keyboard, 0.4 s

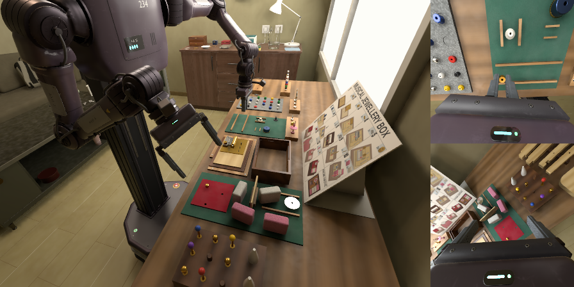R -55 320 384, 52 82 -22, -74 32 -59, 110. L 129 493 977, 1 100 0, -44 0 -90, 14. Base. Camera 550, -3 59 81, 100 5 0

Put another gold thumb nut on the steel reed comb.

L> a15 r19 s36 q28 x6
